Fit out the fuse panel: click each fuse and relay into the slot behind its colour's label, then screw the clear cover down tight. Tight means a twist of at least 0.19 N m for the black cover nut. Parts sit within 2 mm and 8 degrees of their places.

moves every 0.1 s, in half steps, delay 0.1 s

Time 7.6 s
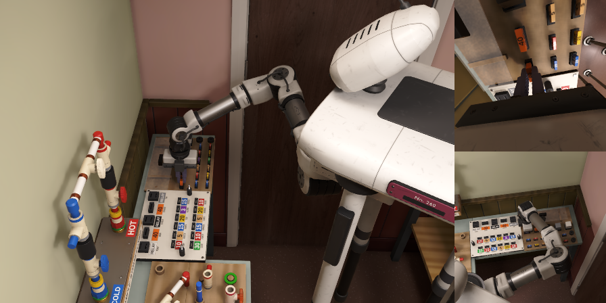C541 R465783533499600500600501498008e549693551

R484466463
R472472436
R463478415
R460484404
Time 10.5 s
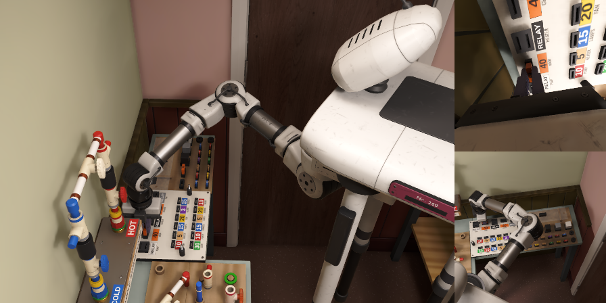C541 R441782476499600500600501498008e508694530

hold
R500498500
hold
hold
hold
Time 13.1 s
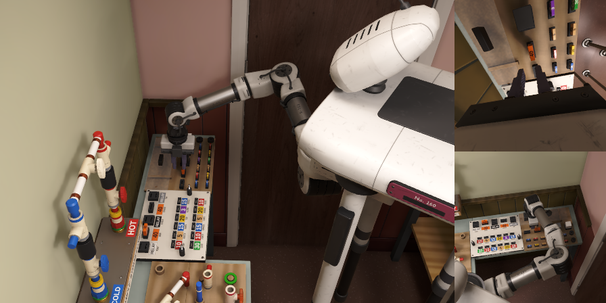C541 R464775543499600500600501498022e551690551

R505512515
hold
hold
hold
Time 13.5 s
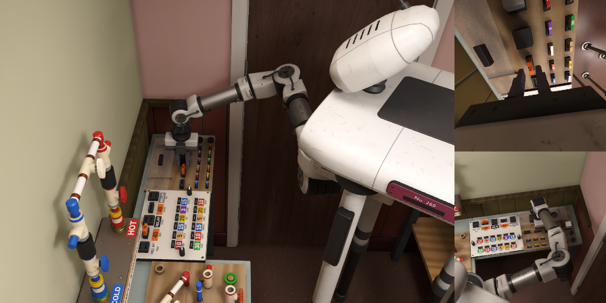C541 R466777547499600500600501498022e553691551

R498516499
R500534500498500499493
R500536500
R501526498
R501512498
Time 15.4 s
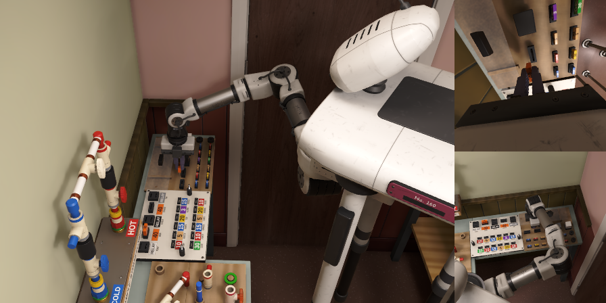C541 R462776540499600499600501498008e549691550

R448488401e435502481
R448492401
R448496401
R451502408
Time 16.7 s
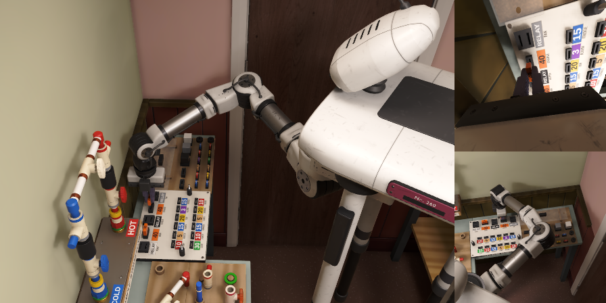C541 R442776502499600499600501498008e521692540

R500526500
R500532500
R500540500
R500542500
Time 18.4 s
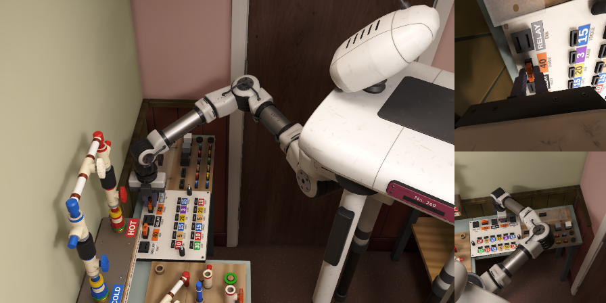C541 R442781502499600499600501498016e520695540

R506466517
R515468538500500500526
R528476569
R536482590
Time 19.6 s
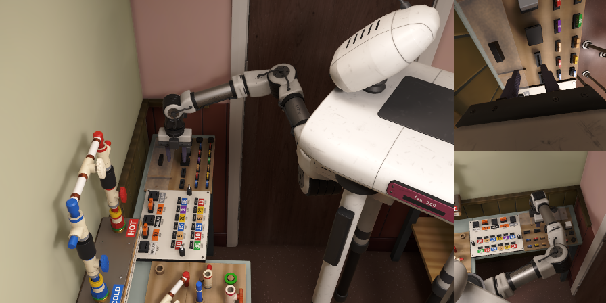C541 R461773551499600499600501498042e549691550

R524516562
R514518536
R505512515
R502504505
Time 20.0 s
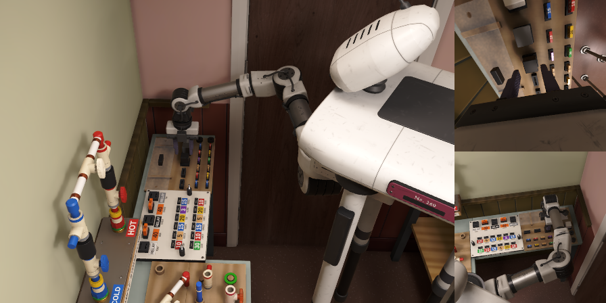C541 R466776562499600499600501498042e553693552

hold
hold
R501518498
R501536498500500500493
R501538498
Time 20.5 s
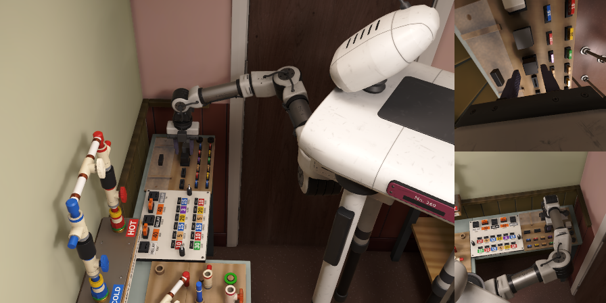C541 R466777562499600500600501498042e553694552

R500528500
R500514500
hold
hold
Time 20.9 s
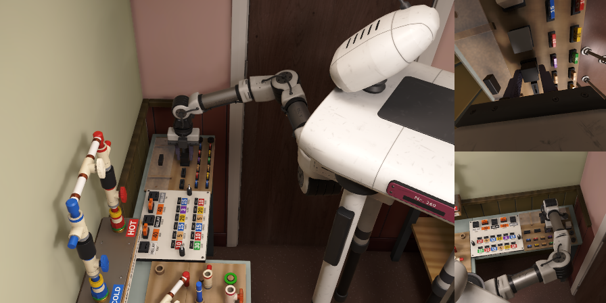C541 R466784562499600499600501498035e552697552

R500500500500500500465
hold
hold
hold
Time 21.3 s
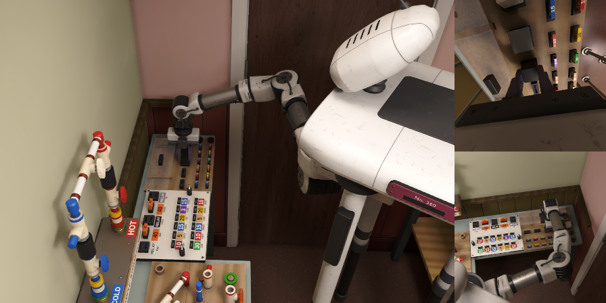C541 R466783562499600499600501498029e552697552

R500494500
R500482500
R496470491
R490464473
R484462447e493482496
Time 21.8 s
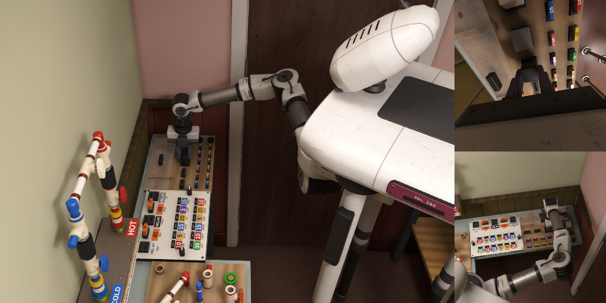C541 R466780561499600499600501498029e553695552

R474462423
R470464407
R467468401
R468472399
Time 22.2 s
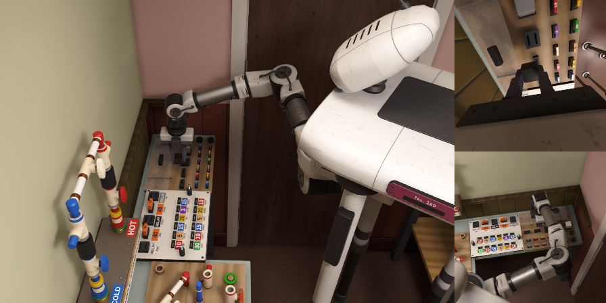C541 R461772547499600500600501498029e549691551

R466476398
R466480398
R464482397
R464488397
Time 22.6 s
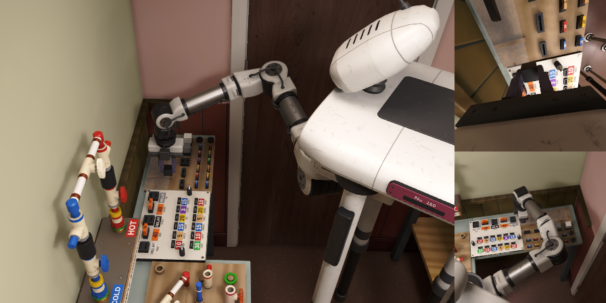C541 R454767526499600500600501498029e540686547

R464492397
R466502398
R466512398
R470526412
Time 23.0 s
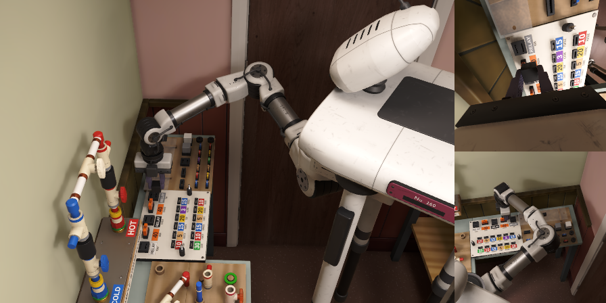C541 R447766505499600500600501498029e527685542

R477538432
R487544458
R493538480
R497524494
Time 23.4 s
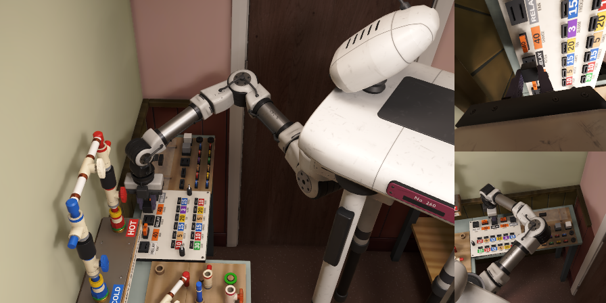C541 R442773490499600499600501498029e516689536

hold
hold
R502500501
hold
hold
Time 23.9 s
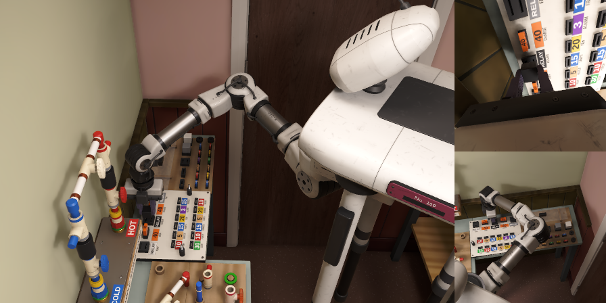C541 R442776489499600499600501498029e515690536

R498508499
R498518499
R500526500
R500528500
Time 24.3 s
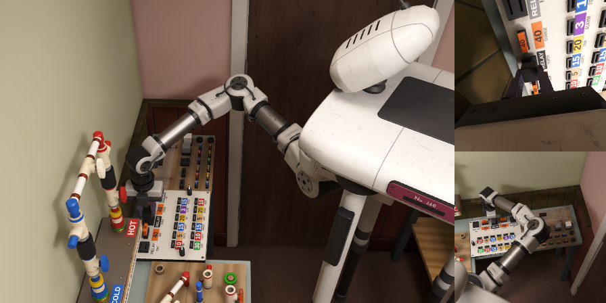C541 R442778489499600499600501498029e515691536

R500536500
R500548500
R499546502
R499542502
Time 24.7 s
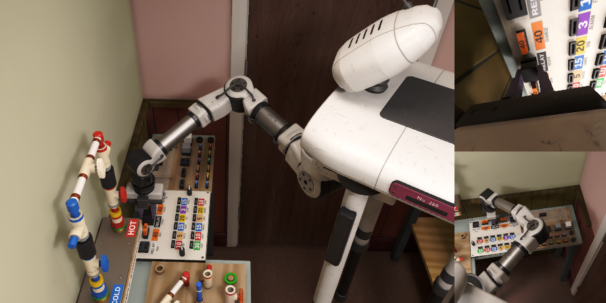C541 R442781489499600500600501498029e514693535

R500520500
R500506500500500500510
R500500500500500500508
hold
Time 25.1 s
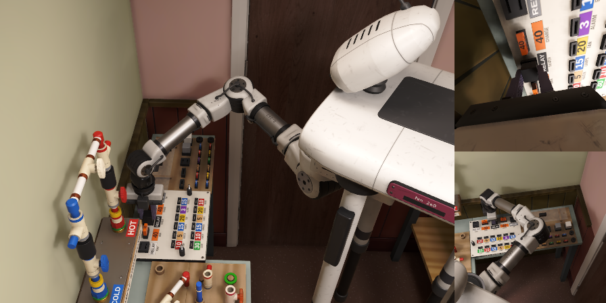C541 R442781489499600499600501498029e514693536

hold
hold
hold
hold
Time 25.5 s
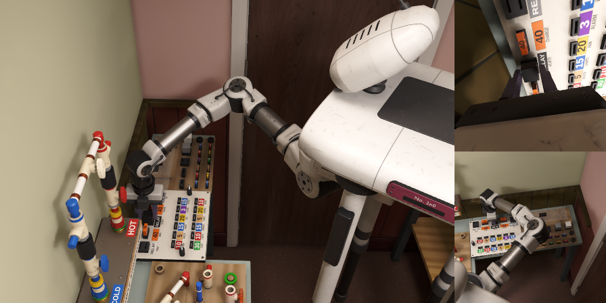C541 R442781489499600499600501498037e514693536

hold
R500486500
R500472504
R506466522
R512470544500500500506
R520476574
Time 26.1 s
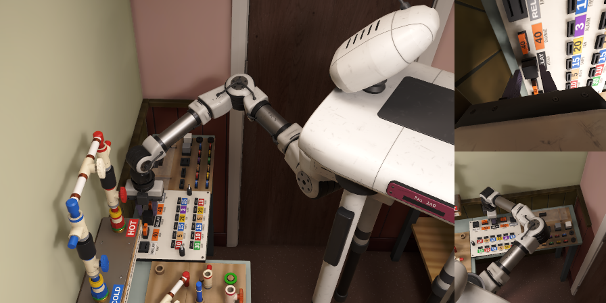C541 R442777490499600499600501498037e516691536

R528484596
R532490610e569500537
R533494613e566504533
R533496613e562506528
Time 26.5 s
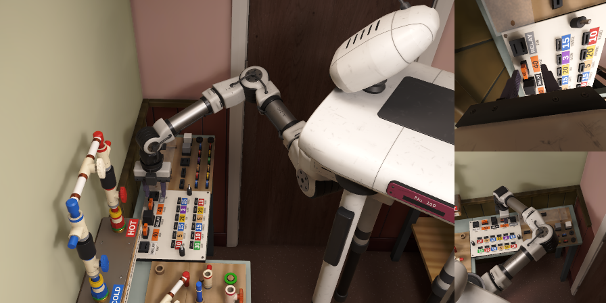C541 R447773509499600499600501498043e528689543

R533496613
R531498612
R530500614
R532502615
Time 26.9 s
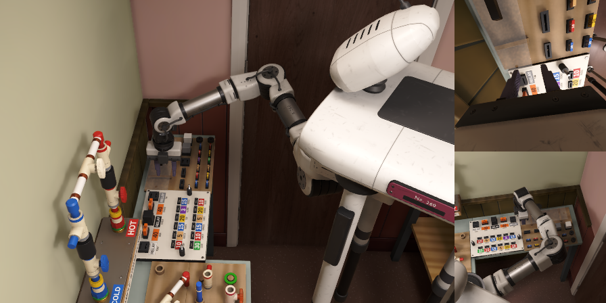C541 R454772532499600499600501498043e541690548

R532502615
R533504613
R531506612
R529510604
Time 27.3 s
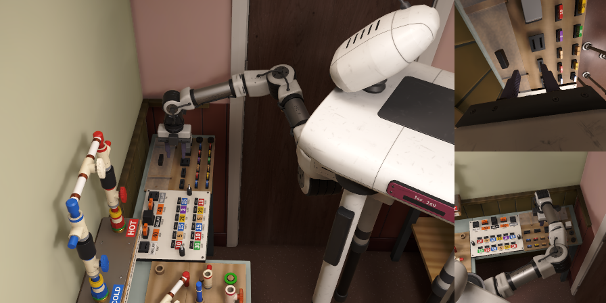C541 R460773556499600499600501498043e549692551

R526512593
R519514568
R511516541
R505512516
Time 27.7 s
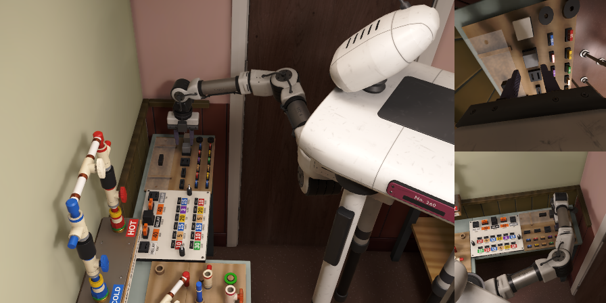C541 R466775575499600499600501498043e552696552

hold
hold
hold
hold
R500518500
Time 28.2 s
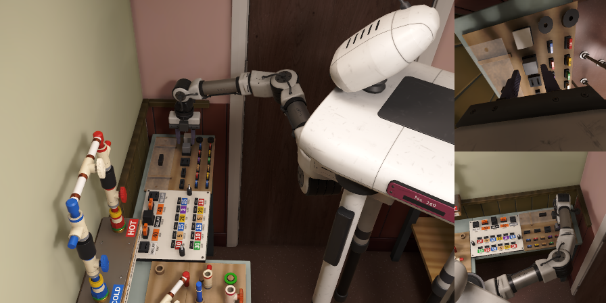C541 R466776577499600499600501498043e551697552

R501536498500500500493
R501538498
R500528500
R500514500
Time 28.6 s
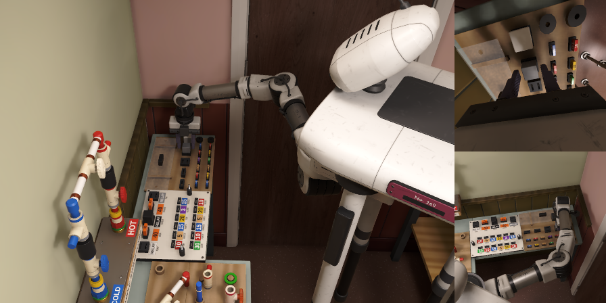C541 R467782577499600499600501498042e551699552

hold
hold
R500500500500500500464
hold
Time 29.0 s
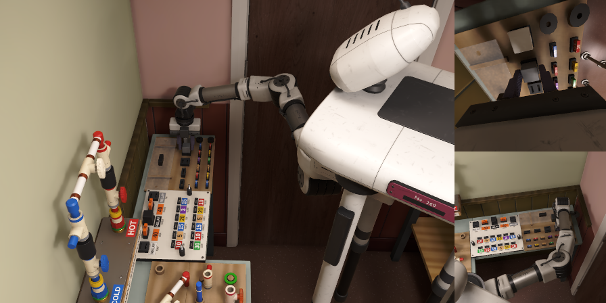C541 R467784577499600499600501498030e551700552

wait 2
R500498500
R500486500
R498474496
R491468479
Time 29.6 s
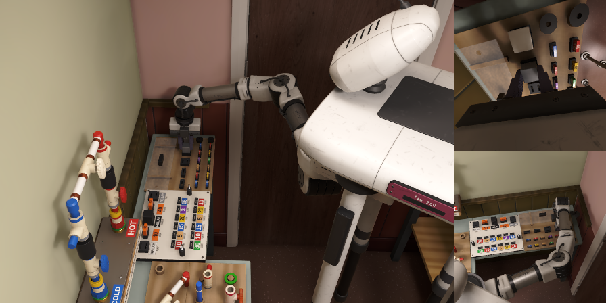C541 R466783577499600499600501498029e551700552

R482470455
R471476426
R464480406
R460484397
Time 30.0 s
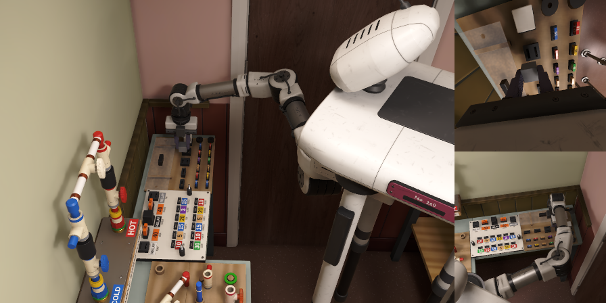C541 R463777568499600499600501498029e550695551

R458486396
R457490393
R457494393
R457496393
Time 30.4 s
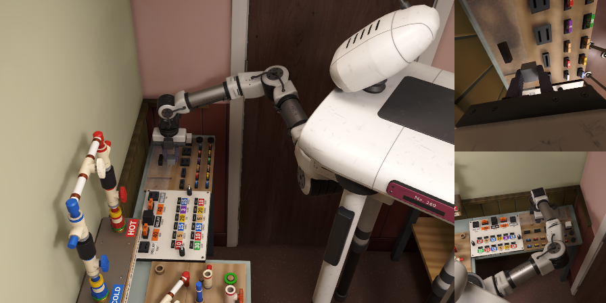C541 R454774546499600500600501498029e543692549

R458500396
R461504402
R466508414
R476512438e462516485
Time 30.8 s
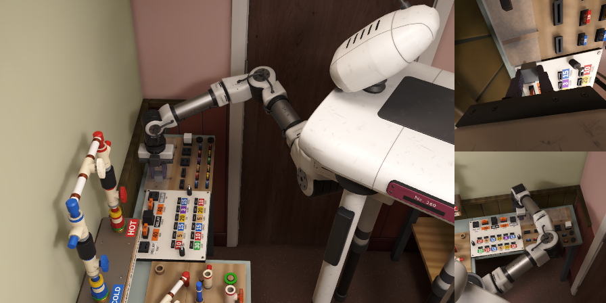C541 R446774525499600500600501498029e531690545

R486516464e477516492
R495510485
R498504496
hold
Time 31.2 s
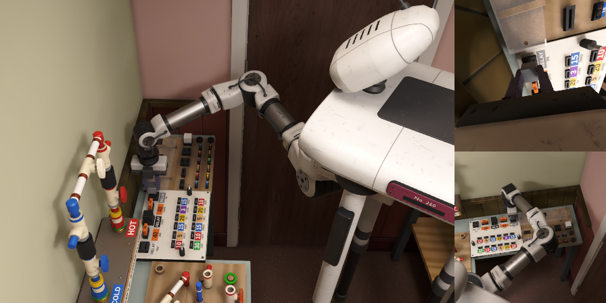C541 R442776516499600499600501498029e526692543

hold
R502508501
R502516501
R500524500
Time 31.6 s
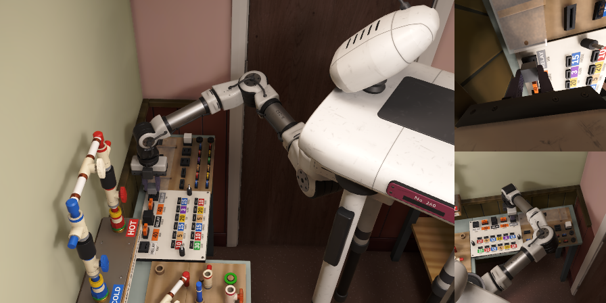C541 R442777516499600499600501498029e526693543

R500528500
R500536500
R500548500
R500546500
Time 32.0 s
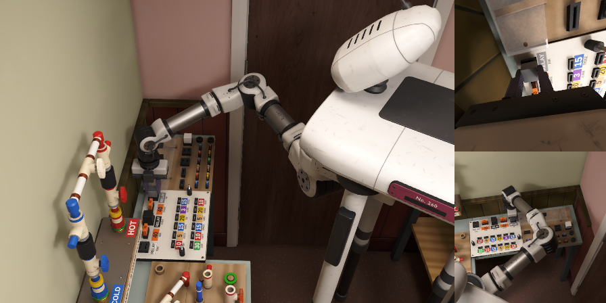C541 R442780516499600500600501498029e525695543

R500542500
R500522500
R500506500500500500510
R500502500500500500508
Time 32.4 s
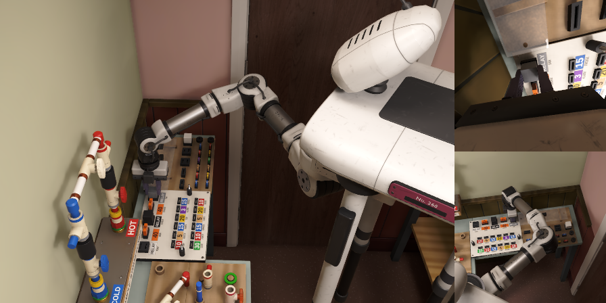C541 R442781516499600500600501498029e525695543

R498500499
hold
hold
hold
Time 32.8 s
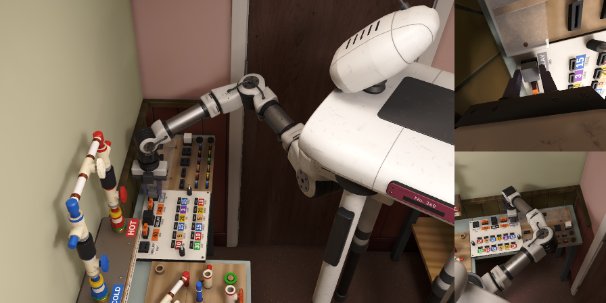C541 R442781516499600499600501498037e525695543

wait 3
R500488500
R501478503
R505468515
R510468531503500499506
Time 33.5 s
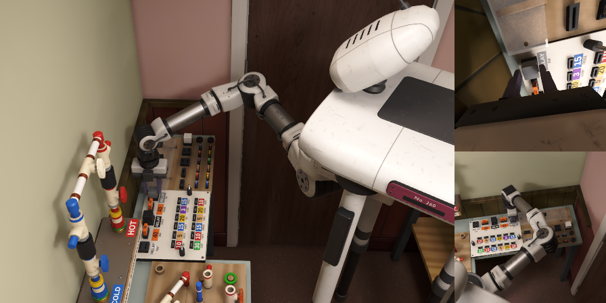C541 R442778516499600500600501498037e526694543

R518474558505500498500
R525482581505500498500
R533488597507500499500
R533492599507500499500
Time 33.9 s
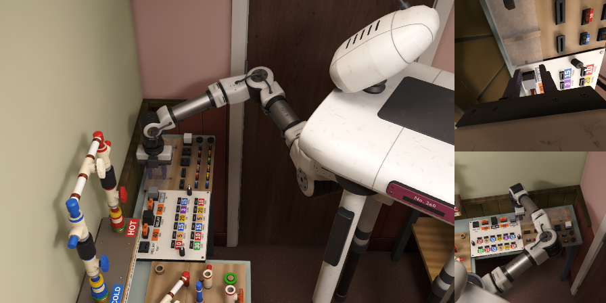C541 R446773529499600503600501498042e531690545

R532496601507500499500
R532498601507500499500
R534498602507500499500
R534498602509500500500
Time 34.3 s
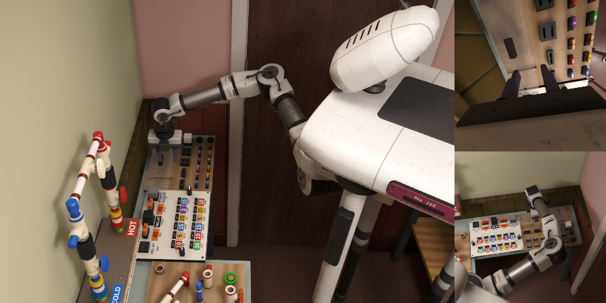C541 R453772550500600508600500498043e540689548

R532500601509500500500
R532502601509500500500
R531506603507500499500
R531508600507500499500
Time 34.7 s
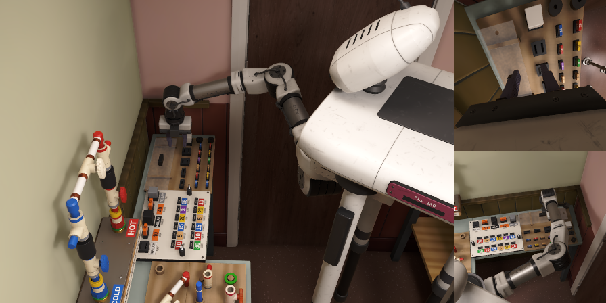C541 R460772571500599514600501498043e546690550

R529510590507500499500
R526512579507500499500
R517514556507500499500
R510514531506500501500
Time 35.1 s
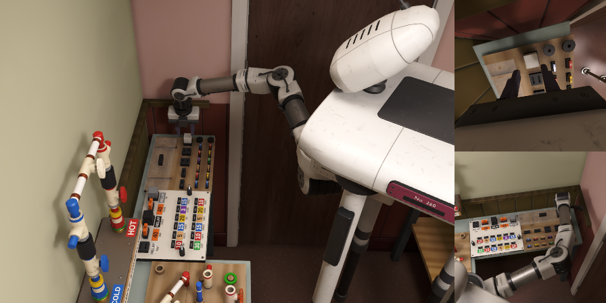C541 R466775589500598518600500498043e549693551

R503510511
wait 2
R500500500
R500502500
R500518500
